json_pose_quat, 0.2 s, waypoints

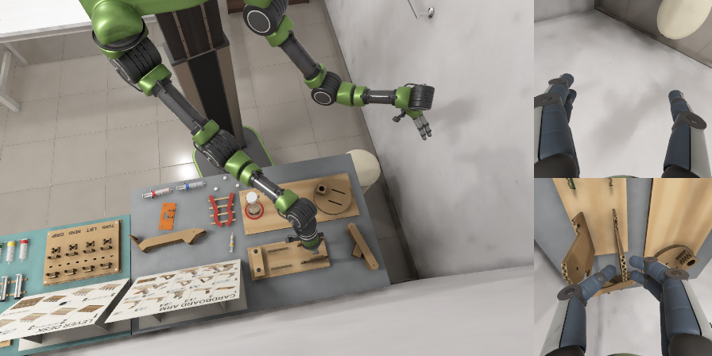R 756 84 967, -4 26 -96, -96 25 11, 18, tips 0 -18 145, 12 17 146, -12 17 146. L 532 686 992, 33 34 -88, -94 6 -33, 126, tips 0 75 145, 12 -74 147, -12 -74 147. Base. Camera 874 -146 2096, -34 15 -93, 44 90 -1
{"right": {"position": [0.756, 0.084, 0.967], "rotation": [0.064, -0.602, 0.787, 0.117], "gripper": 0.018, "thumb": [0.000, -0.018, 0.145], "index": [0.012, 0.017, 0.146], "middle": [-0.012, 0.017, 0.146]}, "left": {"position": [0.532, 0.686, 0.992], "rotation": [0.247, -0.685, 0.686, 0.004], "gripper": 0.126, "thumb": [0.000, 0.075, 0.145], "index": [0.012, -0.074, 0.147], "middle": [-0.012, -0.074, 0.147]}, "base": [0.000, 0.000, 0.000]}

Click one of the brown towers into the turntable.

{"right": {"rotation": [0.064, -0.602, 0.787, 0.118], "gripper": 0.010, "thumb": [0.000, -0.014, 0.145], "index": [0.012, 0.013, 0.146], "middle": [-0.012, 0.013, 0.146]}, "left": {"position": [0.532, 0.687, 0.992]}}
